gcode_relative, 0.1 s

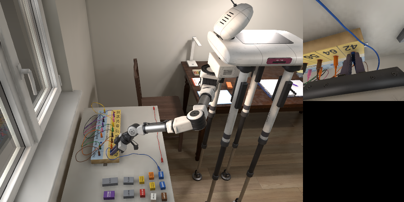R 864 236 821, 62 -1 -78, 2 100 1, 11. Base. Camera 735 1275 1907, -8 -82 -56, -100 8 2

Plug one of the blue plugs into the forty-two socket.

G91 G1 X0.0 Y0.0 Z0.0 A0.0 B0.0 C0.0 S25.9
